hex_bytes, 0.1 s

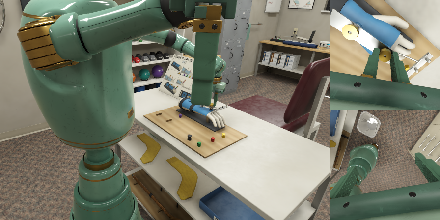R 52 85 284, 0 100 0, -18 0 -98, 110. L 268 482 1134, 1 100 1, 88 0 -48, 23. Base. Camera 620, 1 42 91, 100 -3 0

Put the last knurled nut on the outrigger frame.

8008008008008008000008008008007FD7F7AB3E06800800800
